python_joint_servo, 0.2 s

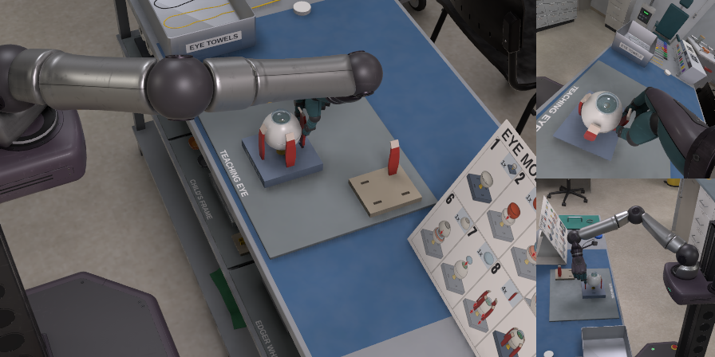R joints 47 73 57 63 -20 79 -89, 566 -103 86, -19 -1 -98, 3 100 -1, 8, tips 15 29 124, 16 60 126, 7 45 63, -10 42 56, -22 42 51. Torso joints 734. Base. Camera 33 -1201 1295, 26 61 -75, 92 -39 -1
arm.servo_j([0.827, 1.269, 1.002, 1.108, -0.355, 1.385, -1.560])
arm.gripper.move(0.008)
arm.move_thumb(0.015, 0.029, 0.124)
arm.move_index(0.016, 0.060, 0.126)
arm.move_middle(0.007, 0.045, 0.063)
arm.move_ring(-0.010, 0.042, 0.056)
arm.move_little(-0.022, 0.042, 0.051)
torso.move(0.734)
base.move(0.000, 0.000, 0.000)

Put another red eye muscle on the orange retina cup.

arm.servo_j([0.828, 1.273, 0.999, 1.111, -0.357, 1.379, -1.562])
arm.gripper.move(0.000)
arm.move_thumb(0.016, 0.044, 0.120)
arm.move_index(0.018, 0.045, 0.121)
arm.move_little(-0.021, 0.041, 0.051)
